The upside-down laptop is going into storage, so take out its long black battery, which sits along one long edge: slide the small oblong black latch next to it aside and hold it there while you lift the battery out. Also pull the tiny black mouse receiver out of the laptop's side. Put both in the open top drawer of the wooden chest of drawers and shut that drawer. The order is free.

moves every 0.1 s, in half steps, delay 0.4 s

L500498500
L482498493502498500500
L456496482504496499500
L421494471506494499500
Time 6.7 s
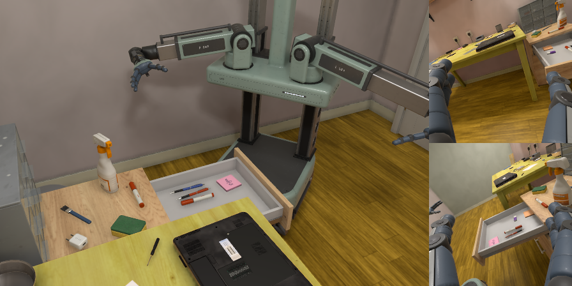C533 R435658615537507407413539469127t500425646i512574647m488574647e437650675 L666666502414507449456541580126t500575645i512426647m488426647e700658551

L390494461508492498500
L371492455510490498500
L359492449510488498500
L353490448512486498500
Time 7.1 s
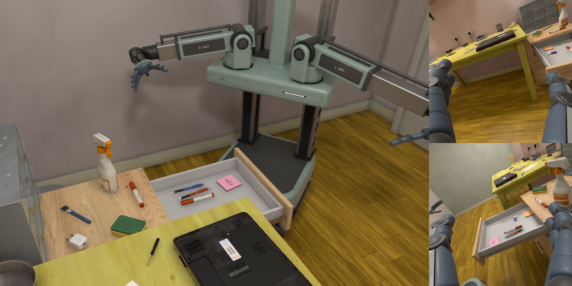C533 R435658615537507407413539469127t500425646i512574647m488574647e437650675 L663666501415507448455541580126t500575645i512426647m488426647e698657551

L351490446512486498500
L351490446512486498500
L350492444510486498500
L350492444510486498500
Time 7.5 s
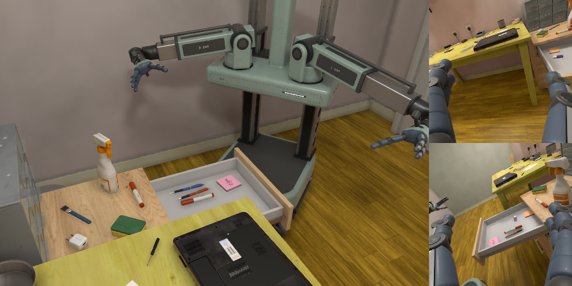C533 R435658615537507407413539469127t500425646i512574647m488574647e437650675 L641665493418511444451537579126t500575645i512426647m488426647e680655548

L351492446512488498500
L351490446512488498500
L351490446511486496500
L349490447511486496500
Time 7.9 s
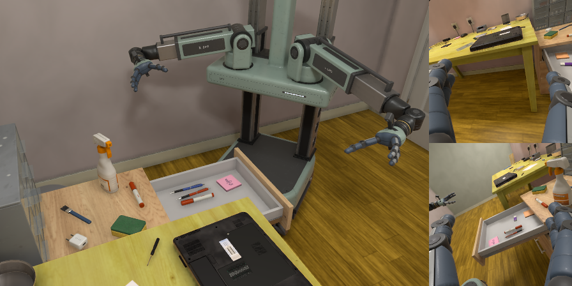C533 R435658615537507407413539469127t500425646i512574647m488574647e437650675 L617664484423516439445532577126t500575645i512426647m488426647e657651544

L349490447510486498500
L349490447510486498500
L350490444510488498500
L350490444512488498500
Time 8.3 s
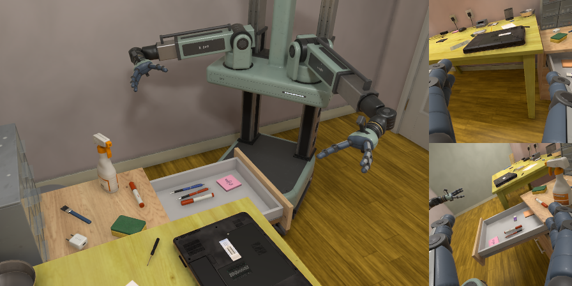C533 R435658615536507407413539469127t500425646i512574647m488574647e437650675 L593663474428522435440528575126t500575645i512426647m488426647e634647539

L350492444512488498500
L351490446512486498500
L349490447510486498500
R500498500 L349490447510486498500
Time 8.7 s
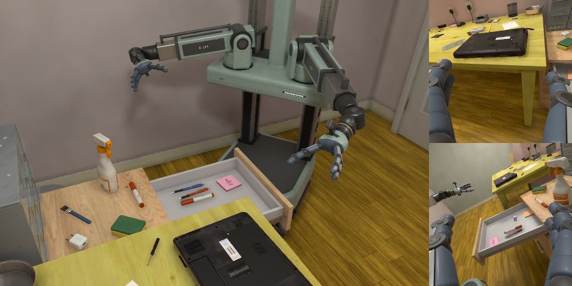C533 R435658615536507407413539469127t500425646i512574647m488574647e437650675 L568661465433527431436524572126t500575645i512426647m488426647e612644533

L348490445510486498500
L352488446510488498500
L357488447510488498500
L370490453510488498500
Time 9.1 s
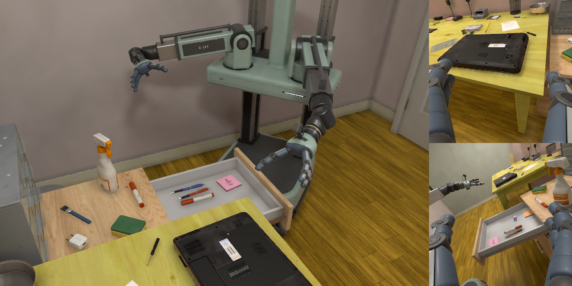C533 R435658615536507407413539469127t500425646i512574647m488574647e437650675 L544660456438533428431521569126t500575645i512426647m488426647e589640526

L386492460508490498500
R500498500 L419494471506492499500
L454496483
hold
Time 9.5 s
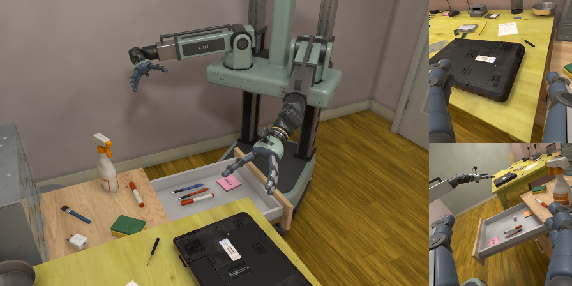C533 R435658615537507407413539469127t500425646i512574647m488574647e437650675 L520659447444538426426518565126t500575645i512426647m488426647e565637517

hold
L500498500
hold
R500500500
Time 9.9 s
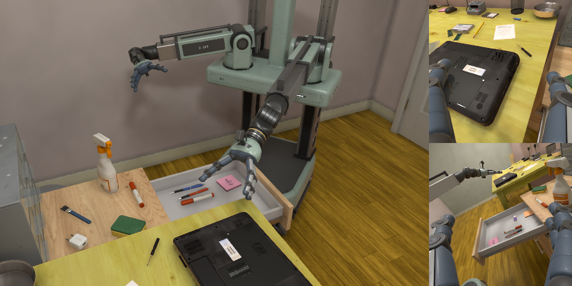C533 R435658615537507407414539469127t500425646i512574647m488574647e437650675 L507659443447541425424516563126t500575645i512426647m488426647e550634511

R500510500e500512500 L502510500e502512500
R500526500e500528500 L502528500e502528500
R502546500e500546500 L500546500e502548500
R502558500e500558500 L500558500e500558500
R502562500e500564500 L500562500e500564500
R500558500e500560500 L500558500e500560500
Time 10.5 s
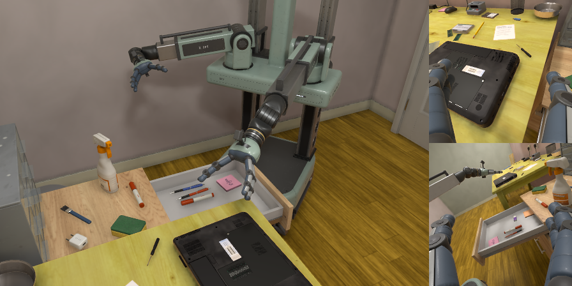C533 R435658615537507407413539469127t500425646i512574647m488574647e437651675 L507659443448541425424516562126t500575645i512426647m488426647e549634511

R500544500e500548500 L500544500e502548500
hold
hold
hold
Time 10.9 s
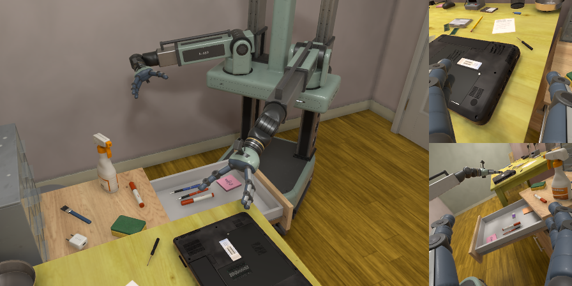C533 R435667615537507407414539469127t500425646i512574647m488574647e437659675 L507668443448541425424516563126t500575645i512426647m488426647e549643511

L502502500
hold
hold
Lt500499500i500501500m500501500
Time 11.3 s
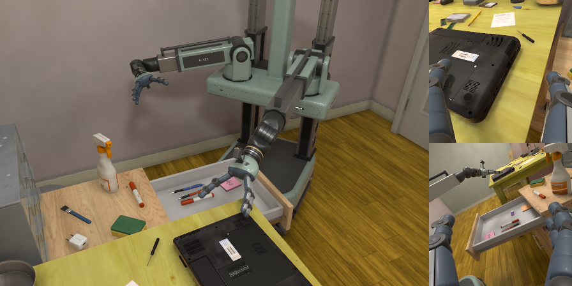C533 R435673615537507407414539469127t500425646i512574647m488574647e437665675 L507673443447541425424516562126t500575645i512426647m488426647e549649511

L502502500t500488500i500512500m500512500
L502506498
L503510495t500489500i500511500m500511500
L503514495t500498501i500501501m500501501
L505516495500500502500t500483502i500512502m500512502
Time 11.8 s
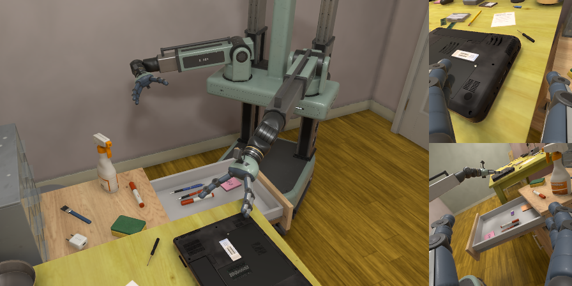C533 R435673615537507407414539469127t500425646i512574647m488574647e437665675 L507674443448541425424516562126t500575645i512426647m488426647e549649511

L505518495t500501499i500502499m500502499
L505518495t500501499i500501499m500501499
L503518495t500496500i500503500m500503500
L502518498t500502499i500497499m500497499
